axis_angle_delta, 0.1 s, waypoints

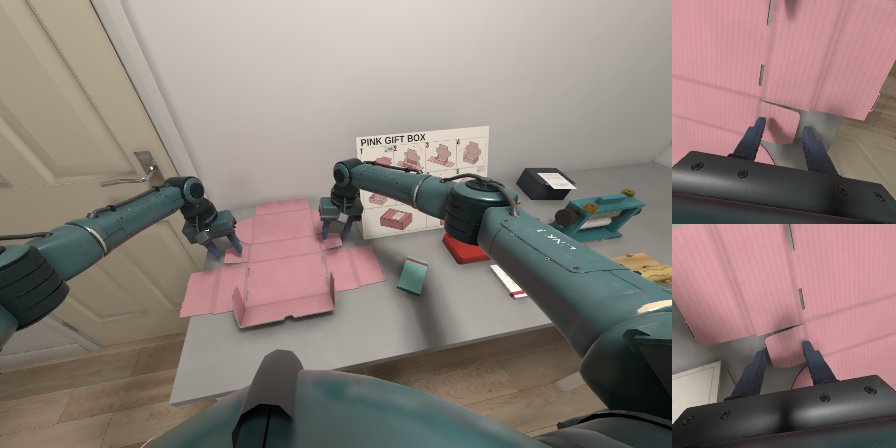R 606 -113 41, 1 17 -99, 1 99 17, 50. L 605 189 38, -1 -16 -99, 1 99 -16, 50. Base. Head -11 43. Camera 110 -16 555, 72 -14 -68, -20 -98 0

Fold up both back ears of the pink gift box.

right position: 0.1 0.0 -1.6; rotation: 0.93 0.27 -0.25 0.7
left position: 0.0 -0.1 -1.5; rotation: -1.00 0.00 0.02 1.0
base: -0.1 0.0 0.0
head: 0.2 -0.1
